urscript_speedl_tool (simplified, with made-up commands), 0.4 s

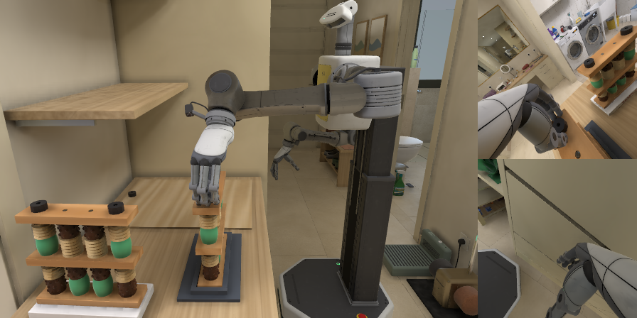R 248 608 1602, 38 93 0, -93 38 0, 104, tips 9 -10 133, 25 112 135, 7 113 135, -11 113 131. L -72 285 629, -1 100 0, 21 0 98, 32, tips 15 -27 134, 25 -75 135, 7 -75 135, -12 -75 131. Base. Camera 1400, 0 31 95, 100 1 0

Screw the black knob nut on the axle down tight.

right: speedl(in_tool([0.000, 0.000, 0.000, 0.00, 0.00, 0.00]), a=5)
right: rq_move(0)
right: set_thumb([0.000, 0.000, 0.000])
right: set_index([0.000, 0.000, 0.000])
right: set_middle([0.000, 0.000, 0.000])
right: set_ring([0.000, 0.000, 0.000])
left: speedl(in_tool([-0.003, 0.000, -0.001, 0.00, 0.00, 0.01]), a=5)
left: rq_move(178)
left: set_thumb([-0.001, -0.002, 0.000])
left: set_index([0.000, 0.000, 0.000])
left: set_middle([0.000, 0.000, 0.000])
left: set_ring([0.000, 0.000, 0.000])
set_base([0.000, 0.000, 0.000])
